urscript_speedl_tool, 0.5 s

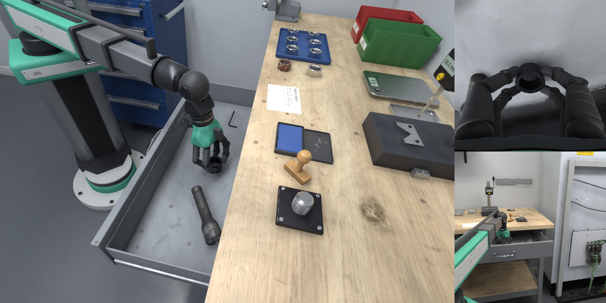R -8 539 452, 21 97 -14, 56 0 83, 31, tips 19 -24 146, 18 24 146, -18 23 145, -18 -24 145. Camera 571, 4 73 68, 100 -6 0

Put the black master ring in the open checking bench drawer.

speedl(in_tool([0.002, 0.000, 0.010, 0.00, 0.00, 0.00]), a=5)
rq_move(221)
set_thumb([0.000, 0.000, 0.000])
set_index([0.002, 0.000, 0.000])
set_middle([0.002, 0.000, 0.002])
set_ring([0.002, 0.000, 0.000])
